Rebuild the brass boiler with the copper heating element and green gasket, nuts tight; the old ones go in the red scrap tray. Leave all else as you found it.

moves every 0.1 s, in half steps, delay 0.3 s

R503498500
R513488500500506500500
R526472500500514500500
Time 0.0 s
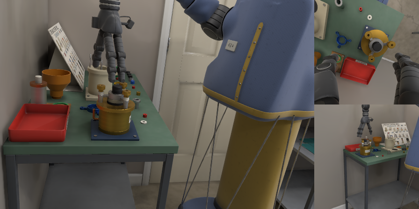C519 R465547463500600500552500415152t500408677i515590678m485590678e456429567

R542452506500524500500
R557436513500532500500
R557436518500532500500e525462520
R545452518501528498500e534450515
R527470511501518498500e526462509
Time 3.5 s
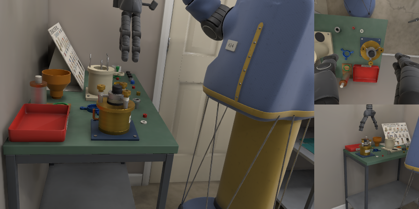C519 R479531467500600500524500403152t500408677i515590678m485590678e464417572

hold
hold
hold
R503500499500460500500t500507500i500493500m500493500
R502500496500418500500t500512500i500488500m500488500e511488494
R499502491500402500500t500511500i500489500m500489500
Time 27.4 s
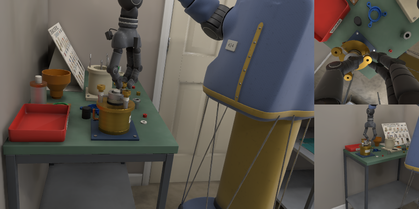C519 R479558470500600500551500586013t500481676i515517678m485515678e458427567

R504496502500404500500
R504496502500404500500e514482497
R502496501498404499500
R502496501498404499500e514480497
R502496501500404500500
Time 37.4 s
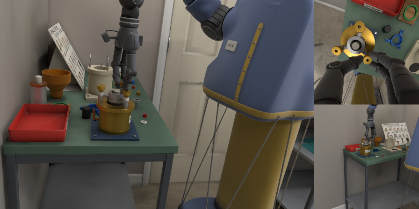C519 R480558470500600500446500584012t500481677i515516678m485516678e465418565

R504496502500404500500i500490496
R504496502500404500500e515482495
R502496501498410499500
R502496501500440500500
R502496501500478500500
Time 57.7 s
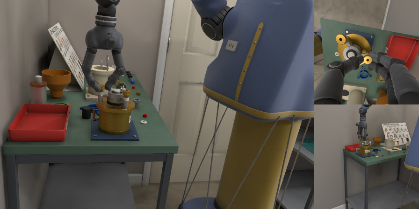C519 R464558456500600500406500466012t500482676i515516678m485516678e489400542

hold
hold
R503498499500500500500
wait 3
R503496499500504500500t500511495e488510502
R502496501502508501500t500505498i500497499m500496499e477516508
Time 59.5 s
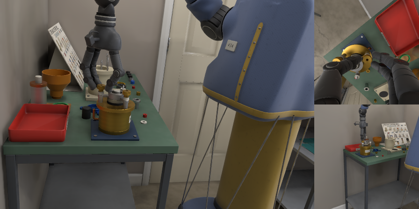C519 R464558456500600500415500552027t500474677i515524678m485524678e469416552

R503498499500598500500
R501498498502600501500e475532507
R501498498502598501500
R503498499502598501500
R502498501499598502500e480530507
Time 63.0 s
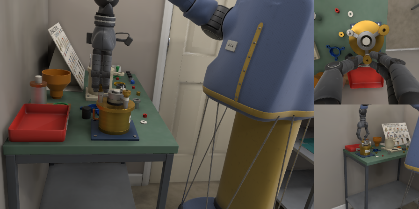C519 R463558456500600500519500402017t500478676i515517678m485519678e451441559

R501496498498408499500t500513496i500491496m500490497
R501498498500412500500
R502496496500410500500m500491497
R503496497500406500500
R503496497498402499500e513478495
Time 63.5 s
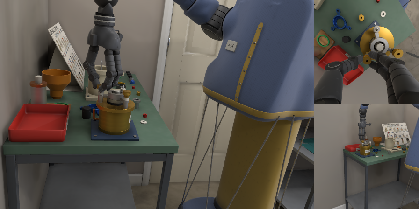C519 R463558456500600500588500453014t500480676i515515678m485517678e454435559

R503496497498402499500
R503496497499402502500
R506496496499402502500e520476489
R506496496500400500500
R505496498500402500500e521474491
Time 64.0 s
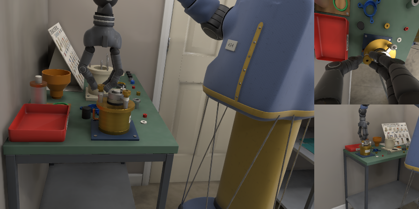C519 R463558456500600500592500539014t500480676i515515678m485517678e458430557

R505496498498402499500
R507496499500402500500e522476489
R507496499500400500500
R507496499500398500500e525472486
R506496500501396498500
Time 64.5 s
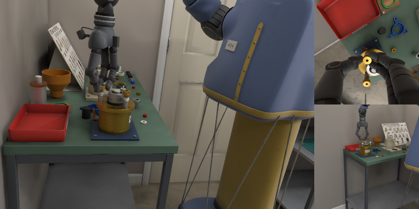C519 R463558455500600500525500597014t500480676i515515678m485517678e464422555

R508496501501398498500
R506496502498398499500e527474487
R506496502498398499500
R507496503500398500500
R506496502500398500500
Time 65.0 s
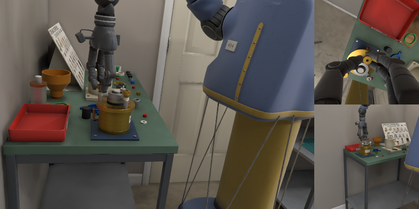C519 R464558455500600500435500576014t500480676i515516678m485517678e471414551

R505496504500398500500e532476481
R505496504500398500500
R503496503500424500500
R503496503501464498500
hold
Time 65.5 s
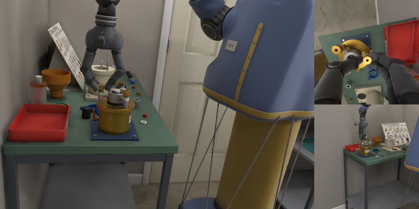C519 R464558456500600500400500491014t500480676i515516678m485518678e480406547

hold
R503498499500500500500
hold
hold
hold
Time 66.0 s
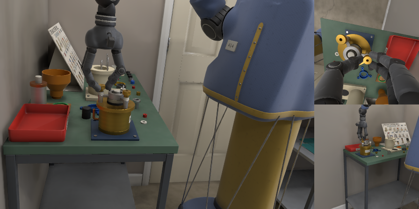C519 R464558456500600500406500466014t500480676i515516678m485518678e483404545

hold
R504496502500504500500t500506498i500496499m500494498e488510504
R503496503500508500500t500501500i500499500m500499500e478518511
R504498502500516500500t500499500i500501500m500501500e465528516
R504498502502528501500t500497500i500502500m500502500e450542523
R502498501502556501500t500496500i500504500m500503500e443552524
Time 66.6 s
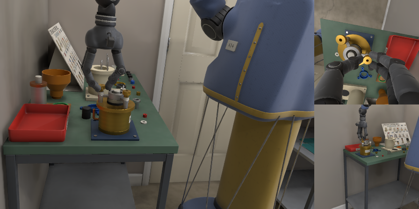C519 R464558456500600500405500468015t500480676i515516678m485518678e482405546

R503498499500584500500t500495499i500507499m500505499
R503498497500598500500t500497500
R503496497502600501500i500504500
R504498495502600501500m500501500e474530505
R503498497501598503500
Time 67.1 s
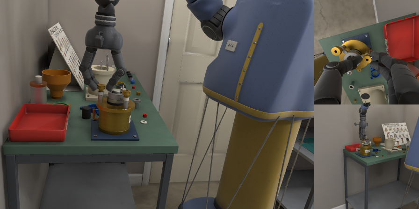C519 R464558456500600500401501517025t500475676i515522678m485523678e471414552

R501498498501600503500
R501498498500598500500e473532508
R501498498500598500500
R501496498500598500500
R503498499502598501500e478532506
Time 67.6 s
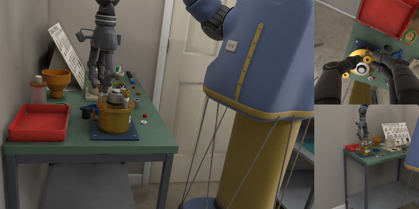C519 R464558456500600500455500589028t500474677i515525678m485525678e464422554

R502498501502600501500
R503498499501600503500e481530505
R502498501499598502500
R502498501500598500500e481528505
R502498501500598500500
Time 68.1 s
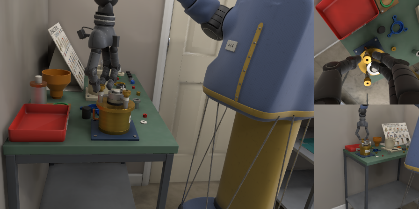C519 R463558456500600500545500589028t500474677i515525678m485525678e458430557

R503498499502596501500e492514499
R504500502502592501500e496510498
R504496500500590500500
R504498502500594500500e484528507
R501498503500598500500
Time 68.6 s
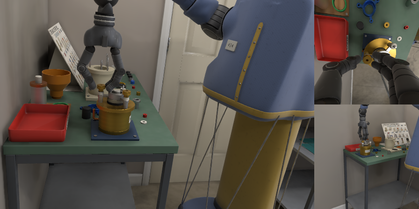C519 R463558456500600500598500520028t500474677i515525678m485525678e454436559

R504498500502600501500e485526500
R504498500502600501500
R504498500502598501500e487526501
R504498500500594500500
R504496500500596500500e488524504
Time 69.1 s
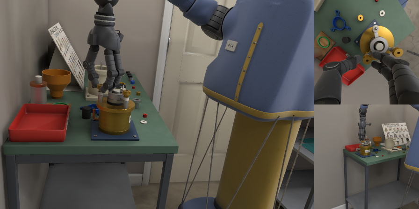C519 R463558456500600500576500435028t500474677i515525678m485525678e451441560

R504496500500596500500
R504498500502590501500
R504500500502558501500e494516500
R503498499499522502500
hold
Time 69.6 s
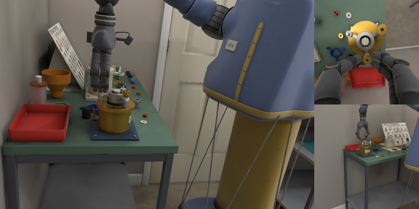C519 R464558456500600500498500400028t500474677i515525678m485525678e448447561

R504496500500500500500
hold
Rt500504500i500497500m500497500
R503498499500498500500t500505500i500495500m500495500e503494499
R503498499500496500500t500505500i500495500e507486499
R503496499500494500500t500505500i500495500m500495500e505488498
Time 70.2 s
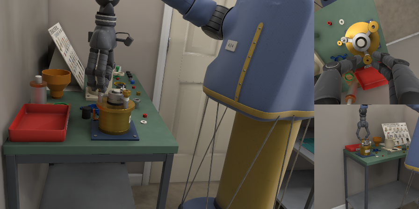C519 R464558456500600500480500402028t500474677i515525678m485525678e447449561

R503496499500490500500t500501500i500495500m500495500
R503498499500480500500i500495500m500495500
R503500499500466500500t500500499i500495500m500499500
R502498501500440500500i500495500m500501500
R502498501500418500500t500503499i500499499m500498499e509482499
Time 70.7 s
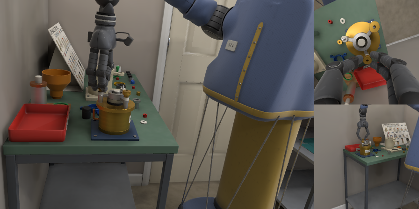C519 R464558456500600500483500401017t500479677i515519678m485519678e449446560

R503496499500406500500t500508498i500496498m500494498
R501496498500402500500t500512496i500493496m500491497e512478496
R501496498498402499500t500512496i500491497m500490497
R501496498498402499500i500492497e512478496
R502496496500402500500
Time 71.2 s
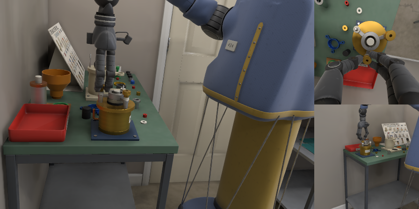C519 R464558456500600500543500410014t500479677i515515678m485517678e451442560

R503496497499402502500
R503496497500402500500e515476495
R503496497500402500500
R503496497500402500500
R505496498498402499500e516478493
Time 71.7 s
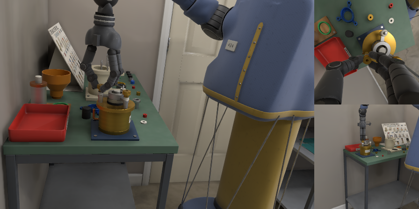C519 R463558456500600500598500480012t500480677i515515678m485516678e454435559

R505496498498404499500
R505496498500402500500
R505496498500402500500e520474489
R507496499500402500500
R507496499500400500500
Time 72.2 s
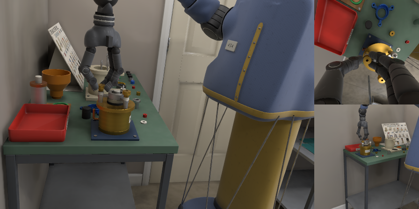C519 R463558456500600500576500565012t500480677i515515678m485516678e459428557

R507496499498400499500e522474489
R506496500498398499500
R506496500500396500500
R506496500500398500500e525476486
R506496500500398500500
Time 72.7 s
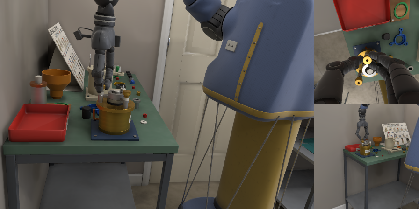C519 R463558455500600500494500600012t500481676i515515678m485516678e465420554

R506496502500398500500
R506496502501398498500e528474485
R506496502501398498500
R504496502498398499500
R503496503498400499500e528476485
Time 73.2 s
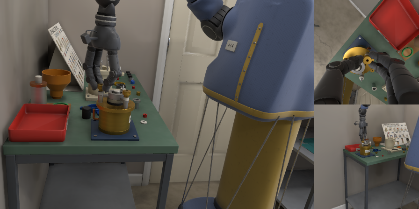C519 R464558455499600500415499552012t500481676i515515678m485516678e473413550

R503496503500432500500
R504496502500472500500
hold
hold
R504496502500504500500t500506498i500494498m500494498e488512502
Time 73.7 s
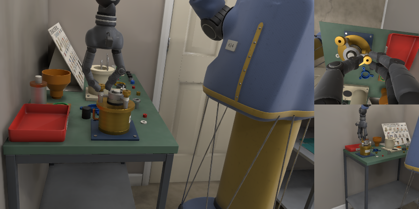C519 R464558456500600500405500469012t500481676i515515678m485516678e481405546

R504496500502508501500t500501500i500499500m500499500e478520506
R504496502502516501500t500499500i500501500m500501500e467530512
R503498499500530500500t500497500i500502500m500502500e461534516
R503498499500558500500t500496499i500503499m500503499e443552524
R503498499500584500500t500494500i500508500m500507500
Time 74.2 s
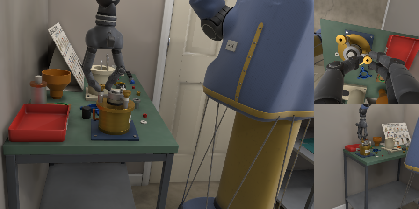C519 R464558456500600500405500468013t500481677i515516678m485517679e480406547

R503500499500598500500i500508500m500506500
R503498497502600501500t500498500i500507500m500504500
R503496497502600501500i500502500
R503498497500600500500e475532507
R502498496500600500500i500499500
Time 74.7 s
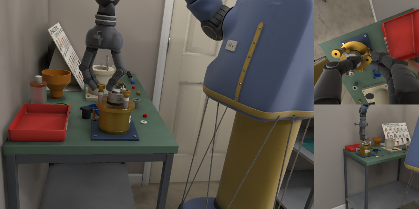C519 R464558456500600500403500526026t500475677i515523678m485523679e468417553

R501498498502600501500
R501498498502600501500
R503498499499598502500e478530506
R503498499499600502500
R502498501502598501500
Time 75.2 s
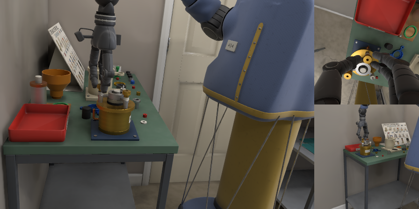C519 R464558455500600500464500593028t500474676i515525678m485525678e461425556

R502498501502600501500e481530503
R503498499500598500500
R503498499500592500500e483526504
R501498503502588501500e493512501
R502498501502592501500e496508500
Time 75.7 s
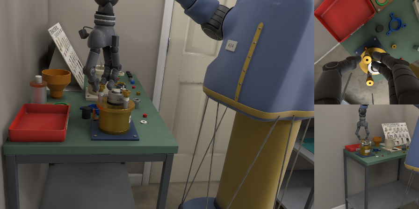C519 R463558456500600500553500585028t500474676i515525678m485525678e456433558

R504498500500594500500
R502498501500596500500
R501498503502598501500e484528502
R502498501502600501500
R505496498501600503500e487524501
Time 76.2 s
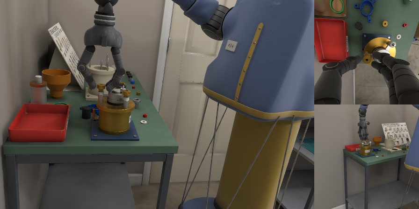C519 R463558456500600500599500514028t500474676i515525678m485525678e453437559

R504498500500600500500
R506498500500598500500e488524504
R504500502502596501500
R504496500502596501500
R504498500500596500500e490524503
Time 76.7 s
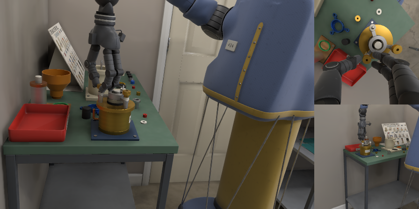C519 R463558456500600500570500429028t500474676i515525678m485525678e449444560

R504498500499590502500
R504496500500558500500
R504496500500522500500
R503498499
hold
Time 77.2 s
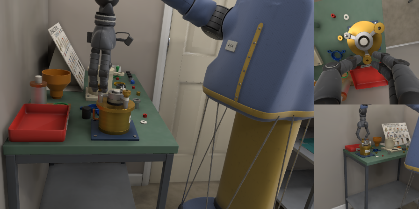C519 R464558456500600500490500401028t500474676i515525678m485525678e447449561

Rt500503500i500496500m500496500
Rt500505500i500495500m500494500e503492497
R503498499500496500500i500495500e508484497
R503496499500494500500t500504500i500495500m500494500e505488498
R504498500500490500500t500499500i500495500m500494500
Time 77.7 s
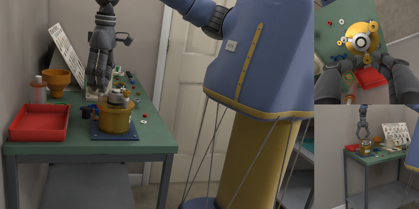C519 R464558456500600500480500402025t500476676i515523678m485523678e447450561

R503498499500480500500t500499500i500495500m500499500
R503498499500466500500i500495500m500500499
R502496501500440500500t500502499i500499499m500497498e504490500
R502496501500416500500t500507498i500497498m500493498
R503498499500406500500t500510496i500494497m500490497e510480497
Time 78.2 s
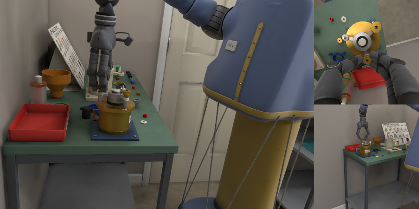C519 R464558456500600500492500400018t500477677i515517679m485518679e448447560

R503498499500404500500t500511496i500492497m500490497
R503496499500404500500e512478496
R501496498500400500500
R501496498500400500500e512478496
R503496497498402499500
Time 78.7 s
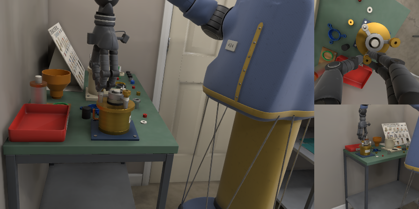C519 R463558456500600500566500425012t500480676i515514677m485515678e451442560

R503496497500402500500e513478495
R503496497500402500500
R503496497500402500500e516476492
R503496497498402499500
R505496498498402499500e516476492
